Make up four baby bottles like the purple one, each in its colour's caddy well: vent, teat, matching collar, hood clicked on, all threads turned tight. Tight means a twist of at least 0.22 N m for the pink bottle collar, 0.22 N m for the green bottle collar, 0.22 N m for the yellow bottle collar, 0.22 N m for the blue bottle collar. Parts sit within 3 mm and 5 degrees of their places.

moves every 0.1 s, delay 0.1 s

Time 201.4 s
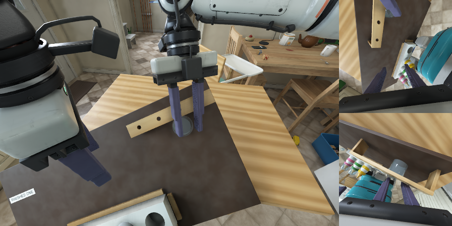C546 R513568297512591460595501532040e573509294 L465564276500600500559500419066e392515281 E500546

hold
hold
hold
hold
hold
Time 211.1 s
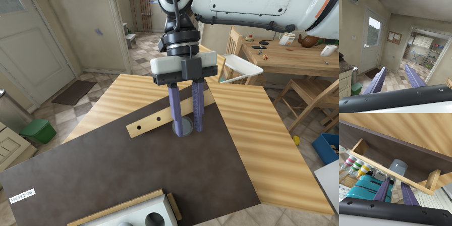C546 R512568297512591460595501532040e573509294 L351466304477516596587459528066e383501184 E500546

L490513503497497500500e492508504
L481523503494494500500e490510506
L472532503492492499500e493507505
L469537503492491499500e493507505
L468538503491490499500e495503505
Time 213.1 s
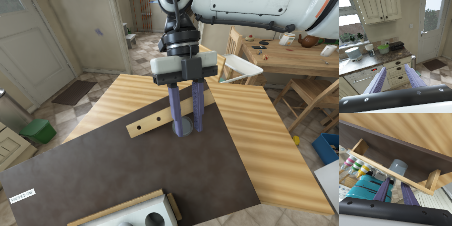C546 R512568297512591460595501532040e573509294 L293524296411529535537504593066e376499202 E500546

L493496511501498517500
L498495514502500518500
L502495517502502518500
L508494521502504517500
L513495523503506516500
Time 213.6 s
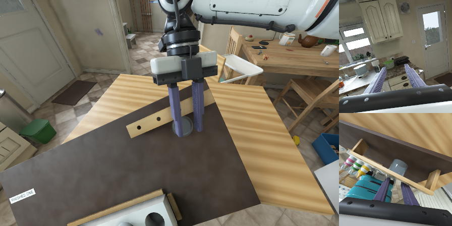C546 R512568297512591460595501532040e573509294 L293521304407499536536513592066e371505208 E500546

L519495525503508516500
L523497526503509515500
L526498526503510514500
L529500527502511514500
L532501527502513513500
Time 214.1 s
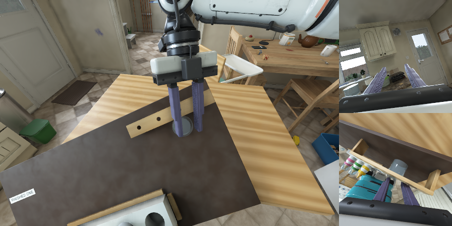C546 R512568297512591460595501532040e573509294 L306519316418472550547519586066e367511212 E500546

L534503527502514512500
L537505526502514511500
L540507525502514510500
L542508524502515509500
L543509522501516509500
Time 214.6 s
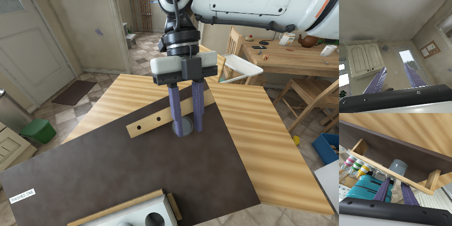C546 R512568297512591460595501532040e573509294 L326521329440456567563526573066e365517216 E500546

L545511519500516508500
L546512517500516506500
L546512517500516505500
L546513516499515505500
L546514515499515506500
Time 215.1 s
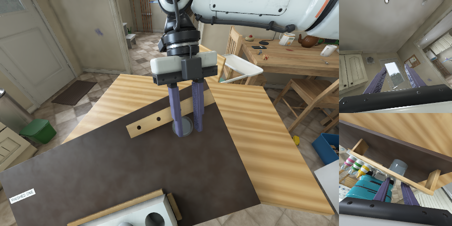C546 R512568297512591460595501532040e573509294 L348526336464450579577533555066e364520219 E500546

L547513514499516505500
L547514514499516505500
L547514512499516505500
L547515507499516505500
L547516502498516504500
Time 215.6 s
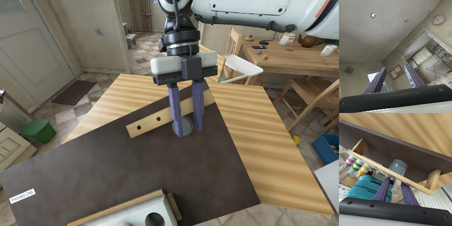C546 R512568297512591460595501532040e573509294 L373532342493449586585541532066e363526222 E500546

L547518500498515504500
L547517499498515504500
L547517499498516504500
L547517499498516504500
L546518496498515504500
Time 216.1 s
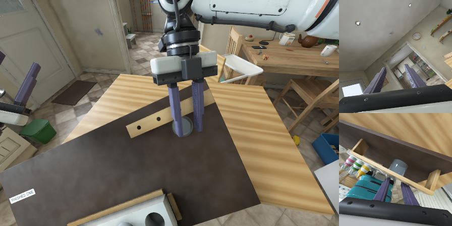C546 R512568297512591460595501532040e573509294 L398541341520452586587548506066e362530225 E500546

L546518493498515504500
L545519489498516504500
L544519486498516504500
L543520484497515505500
L543520483497515505500
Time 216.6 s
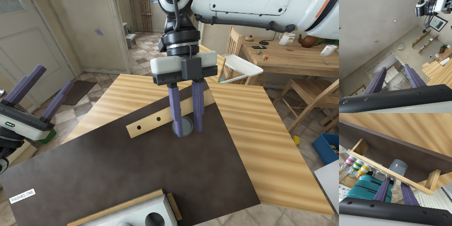C546 R512568297512591460595501532040e573509294 L424551334549458577581555479066e362537227 E500546

L542520483497516504500
L542519483497516504500
L540520480497515504500
L536519478498514504500
L522512486499509503500
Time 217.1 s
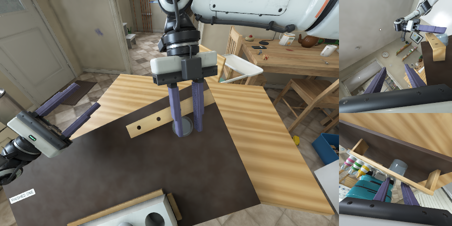C546 R512568297512591460595501532040e573509294 L444560324569465564569558458066e362542229 E500546

L508505496499504502500
hold
hold
L513509489499506502500
L527517476498512504500
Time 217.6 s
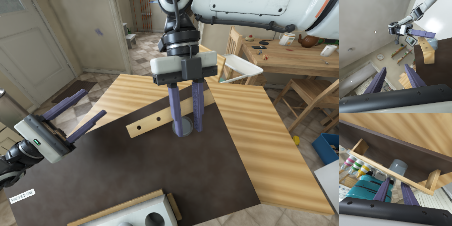C546 R512568297512591460595501532040e573509294 L448562321574468559565560453066e362543229 E500546

L531520472497514504500
L529519474498513504500
L526516477498512504500
L522514480498510503500
L517511484498508503500
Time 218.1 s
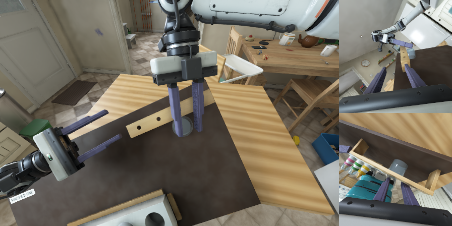C546 R512568297512591460595501532040e573509294 L463572306587475542547562438066e363547230 E500546

L513509488499507503500
L509506493499505502500
L506504496
hold
L501501501500501500500
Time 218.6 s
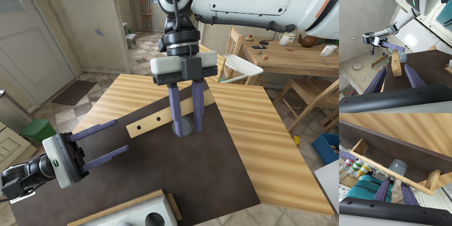C546 R512568297512591460595501532040e573509294 L468575301591479535540562433066e363550231 E500546

hold
hold
L503500502
L506499504500500500496
L512498506
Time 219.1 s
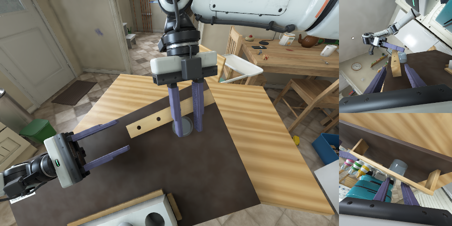C546 R512568297512591460595501532040e573509294 L469575301592479534540562433066e363551231 E500546

L518496508500500500493
L521495509
L521496510499500500497
L520496510
L519496509
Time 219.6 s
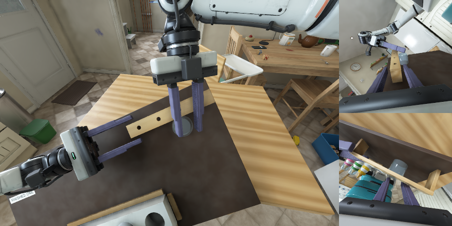C546 R512568297512591460595501532040e573509294 L479573305592478534540562432056e365558235 E500546

L517497508
L514497506
L509498505e503503508
L505499504e501499507
Le500498504
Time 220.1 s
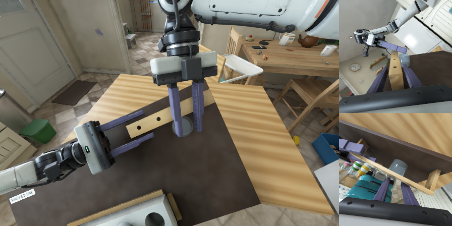C546 R512568297512591460595501532040e573509294 L486571308592479534540562432056e368564240 E500546

L501501501
hold
L500501501500500500460
L500500502500500500460
L500500502500500500460
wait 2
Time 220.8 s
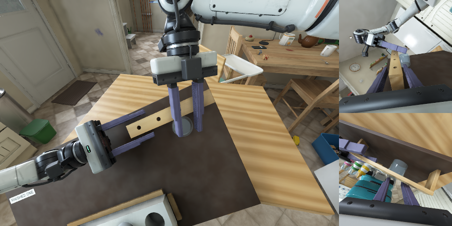C546 R512568297512591460595501532040e573509294 L487571308592479534540562433046e368563241 E500546

L500500502500500500463
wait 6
R501501504
R501500502
R501497499 L500499503
R500495496 L500499505499500500500
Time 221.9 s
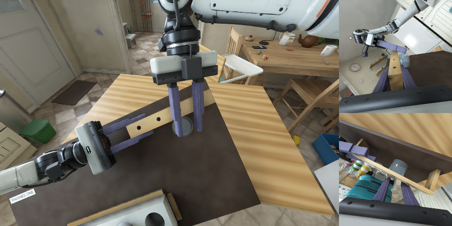C546 R512567296512591460595501532040e573509294 L487571307592478534540563433036e368564240 E500546

R500494494 L500498508e500496506
R500494494 L501497511498500501500e500495508
R500494494 L501494513497500501500e501497507
R500495494 L502492516e501497508
R500497497 L502490518497499501500e501495510
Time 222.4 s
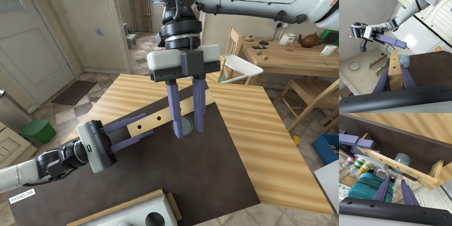C546 R512563293512591460595501532040e574506293 L487572309592480534539561431036e369563243 E500546

R500499500 L502488520e501494512
R501500502 L503487521498500501500
L505487523497501501500
L507487517499502502500
L507485516501502502500
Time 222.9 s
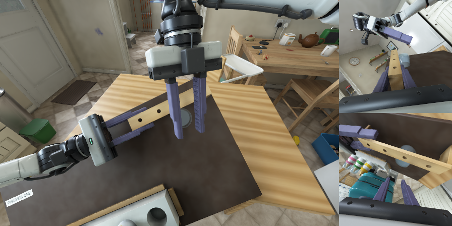C546 R512562292512591460595501532040e574506292 L487570314591482537540556428036e369561245 E500546

L505487517500502501500
L504488517500501501500e503492515
L505487515500502501500e503490516
L506487515e503492516
L506487515501502502500
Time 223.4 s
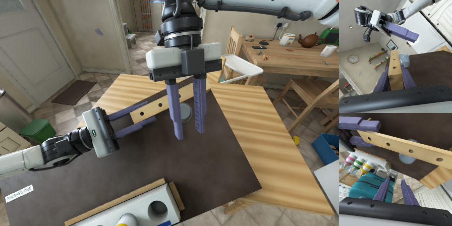C546 R512562292513591460595501532040e574506293 L488569319591483538541554426036e370560249 E500546

L506489515500502502500
R501501502 L506488515
L505488516
hold
hold
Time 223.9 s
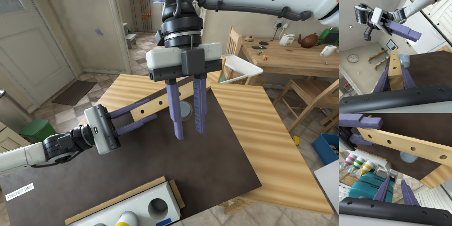C546 R512562292512591460595501532040e574506293 L489569320591484538541553426036e370561250 E500546

hold
L503489514
L503490513
L502492511
L502493510500501501500
L502494509
L501495508
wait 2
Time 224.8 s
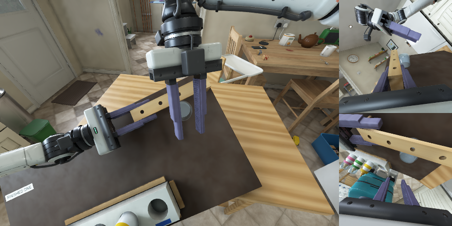C546 R512562292512591460595501532040e574506293 L488569320591484539541553426036e370561249 E500546

hold
R500498502 L501496508e502493508
R500494502e500493500 Le502490508
R500489501e500488500 L501496507e503489507
R500486500e500485500 Le504488507
R500484501e500483500 Le504487507
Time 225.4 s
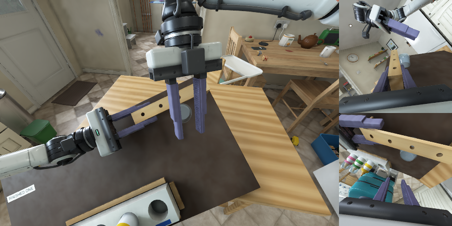C546 R512562292512591460595501532040e574507292 L489572320591484539541552425036e370562250 E500546

R500483501e500482500 L501495506e504486506
R500483501e500483500 L501495506501501501500e504486506
R500486501e500485500 Le504487506
R500489501e500488500 L501494506e503489505
R500493501e500493500 Le502492505
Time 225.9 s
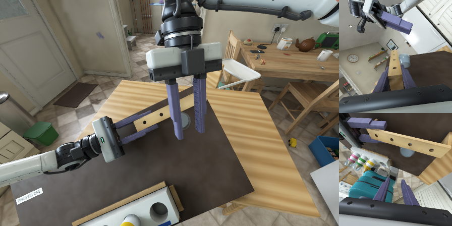C546 R512562292512591460595501532040e574506292 L489582320591484538541553426036e372566251 E500546

Re500497500
hold
hold
hold
R501500502501502500500
R501500504503505501500
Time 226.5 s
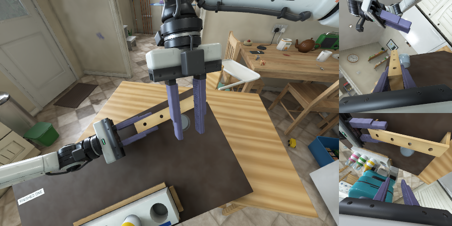C546 R512562292512591460595501532040e574506292 L489583320591484539541553425036e373566251 E500546

R502501507506509502500
R503501510508512502503
R503501512509513502500
R503501512509514502505
R503501511509514502500
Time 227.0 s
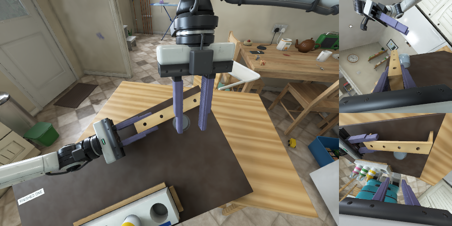C546 R513563296503596471599501513045e580504290 L489583320591484539541553425036e373566251 E500546

R503501511509514502500
R503500512509514502500e514491489
R504500512510514502500
R504500512510513502500
R504500512509513502504
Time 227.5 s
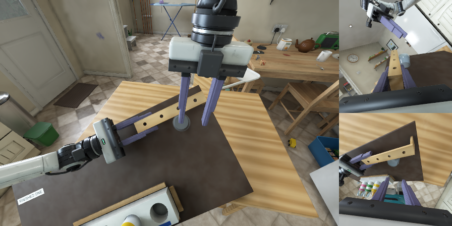C546 R515563302493599492599505485045e590499283 L489582320591484539541553426036e373566251 E500546

R504500512509514502500
R504500512509514502505
R504500512509514502500
R504500512509514502500
R505500512510514502500e506491489
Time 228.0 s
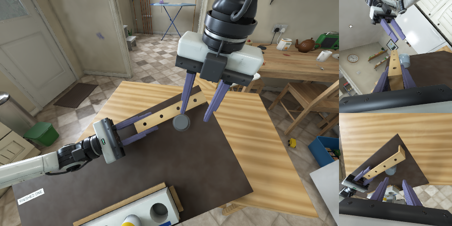C546 R517563308490599509592513463050e595497279 L489583320591484539541553425036e373566251 E500546

R505500512510513502503e504490490
R505499512509513502500
R505499512509514502500
R506500512509514502500
R505499512510514502503
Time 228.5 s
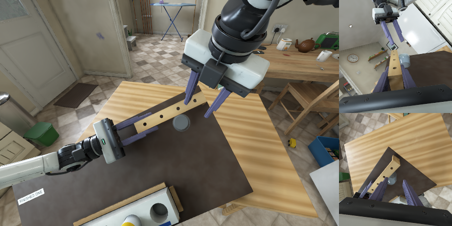C546 R519562314492595529579524444053e597493275 L489583320591484539541553425036e373566251 E500546

R506499512510514501500
R505499511509513501500
R506499511509513502500
R506499512509514502500e493490494
R506499511509513502500
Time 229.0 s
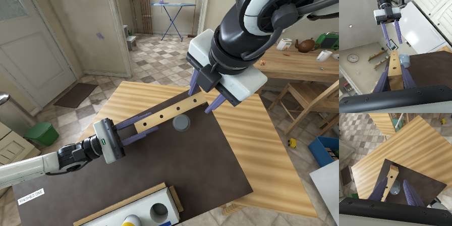C546 R523562320499588547561538431056e596489272 L489583320591484539541553425036e373566251 E500546

R506499510509512502503
R506499508507511501500
R504499507506509501500
R503500507505507501500
R503500505504506501504
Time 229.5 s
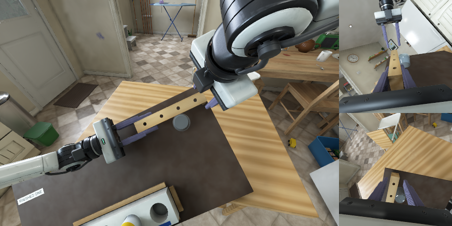C546 R525561324507581558545550426056e591485271 L489582320591484539541553426036e373566251 E500546

R502500503502504500500
R501500502501502500500
hold
R501501501
hold
hold
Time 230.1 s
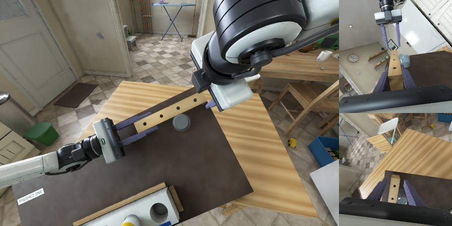C546 R526561325510579561541552425060e589484271 L489582320591484539541553426036e373566251 E500546

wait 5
R501502503
R501505505500500500497
R501509508
R501513510
R501514511
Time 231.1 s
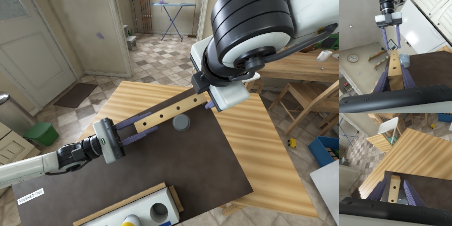C546 R526564328510579561541552425060e589486273 L489582320591484539541553426036e373566251 E500546

R501514511
R501514511500500500496
R501514511500500500495
R501511510
R501509507e498502503
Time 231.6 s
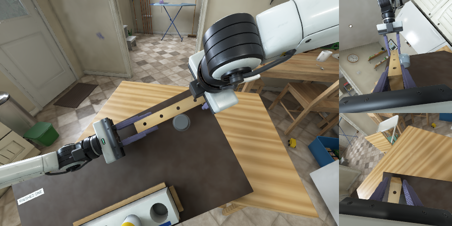C546 R527571334510579561541552425052e588490277 L489582320591484539541553425036e373566251 E500546

R501506505e498500502
R500503503
R500502502
hold
hold
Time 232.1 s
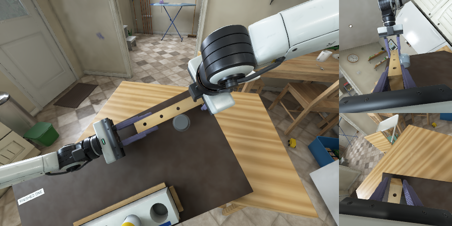C546 R527573335510579561541552425052e587490278 L489583320591484539541553425036e373566251 E500546

R501501500500500500460
R501501501500500500460
R500500501500500500460
R500500501500500500460
R499500501500500500490
R499500501500500500490
R499500501500500500490
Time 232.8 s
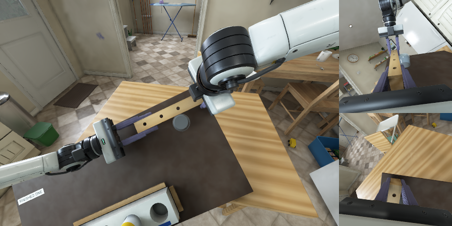C546 R527573335510579561541552425036e587490278 L489583320591484539541553426036e372566251 E500546

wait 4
R500499502 L501497505
R501499503 L501499505500500500500
R502498506 L502498507
R503496508 L502496509
R504493510500500501500 L503493512500500500500
R505492512 L504492514500501501500
R507492512500501501500 L506491515
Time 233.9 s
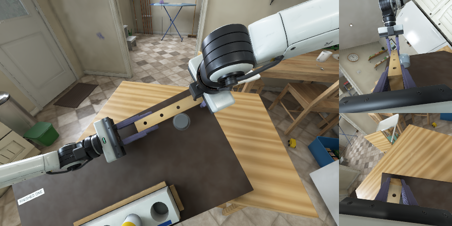C546 R527573336510579560542551425036e588491278 L489582321590484539542552425036e373566251 E500546

R507492512 L505491515500502502500
R507492511500502502500 L504490516
R507492511 L504490516
R507493511500503502500 L504491516500503502500e503488517
R506493511 L503491517e503486518
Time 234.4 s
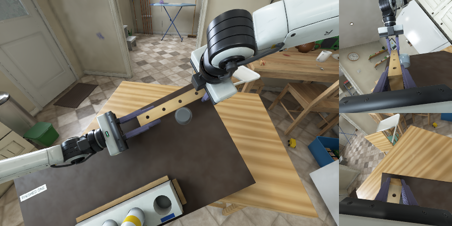C546 R529571341510580559542550424036e590492278 L491580326590485540542550424036e375566255 E500546

R506492511 L503490517
R507492511500503502500 L504490517501503502500
R507493511 L504490517501503503500
R507493511 L503490517501503503500
R506493510500503502500 L503490517
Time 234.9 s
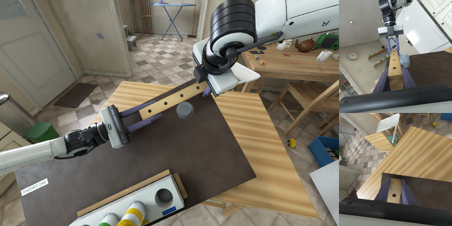C546 R530569346509581558542549424036e590493279 L492578330591486540541549423036e376564259 E500546

R507494510 L503491516500503502500
R508498509500504502500 L504494516500503503500e505484518
R508500509499504503500 L504496515499503503500
R508501509499504503500 L505497515499503503500
R508502509499503502500 L505497515499504503500
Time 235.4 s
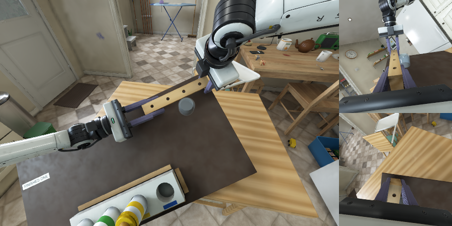C546 R533570350509583555540548422036e591495280 L494577335591488539540547422036e378562264 E500546

R508502508499503502500 L505498515499504503500
R508502508499503502500 L505498515499503503500
R508502508499503502500 L505498515499503503500
R508502508499503502500 L505498515499503502500e507485517
R508502508499503502500 L505498515499503502500e507482518
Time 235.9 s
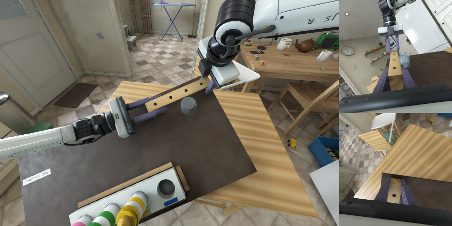C546 R535572353508586551538545419036e592497281 L496579338592491538538545419036e380561267 E500546

R508502508499503502500 L505498515499503503500
R508501508499504502500 L505498515499504503500
R508502508499503502500 L505498515499504503500
R507502508499503502500 L504499515499503502500
R507502508499503502500 L504499515499503502500
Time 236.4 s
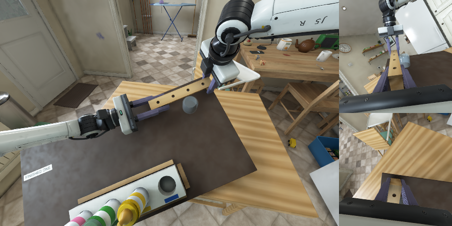C546 R538576357507588547536541416036e592501283 L499581342593495537536541416036e383558272 E500546

R508502508499503502500 L505499515499503503500
R508502508499504502500 L506499515499503503500
R508502507499504502500e500500500 L505499514499503502500
R507502507499503502500 L504499514499503502500
R507501507499503501500 L504499514499503502500
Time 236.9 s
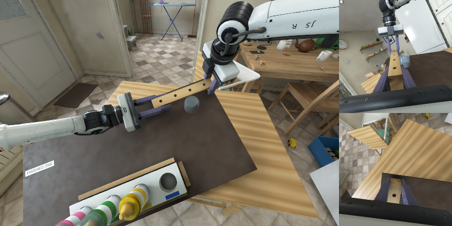C546 R540579360507590543534538414036e592503284 L501583345593498536535538414036e385557275 E500546

R506501507499503501500 L504498513
R505500505 L503498512500503502500e509483514
R504498503
R504496502501503501500 L502495509
hold
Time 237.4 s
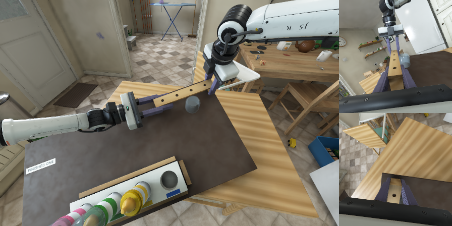C546 R542581362506591540534536413036e592504286 L502584347593499536534536413036e387554278 E500546

hold
hold
R504496502 L501495508501503501500
R505497502501503501500 L503496508
R508499501 L505497508501504502500
R510500500500504502500 L507497508500504502500
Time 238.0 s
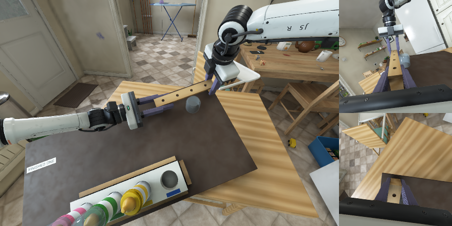C546 R542582362506592540533535413036e592505285 L503585348594500535533535413036e388554279 E500546

R512501499500504502500 L509499507500504502500
R512502498500504502500 L510500506500504502500
R512503498500503502500 L510500505500504502500
R513503498500503502500 L510501505500504502500
R513503498500504502500 L511501505500504502500
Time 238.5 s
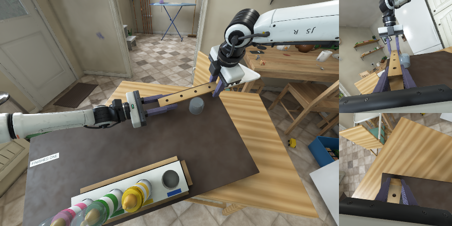C546 R547584361506593537529534411036e595506284 L507586348595502532529534411036e391553282 E500546

R513503498499504502500 L511501505500504502500
R512503498 L511501504500503502500
R512503497500503501500 L511501504500503502500
R513503497500503502500 L511500504500503502500
R512503497500503502500 L511501504500503502500
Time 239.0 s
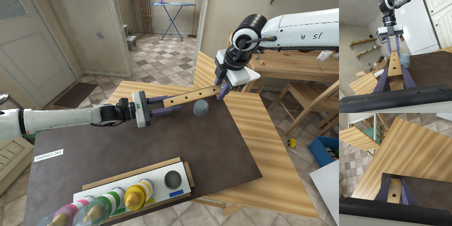C546 R553587360506594535525532409036e600508283 L512588348596505528525532409036e396552286 E500546

R512503497500503501500 L511501504499503502500
R512503497500503501500 L510501504500503502500
R512503497499503501500 L511501504500503502500
R512503497499503502500 L511501504499503502500
R512503497500503502500 L511501504500503502500
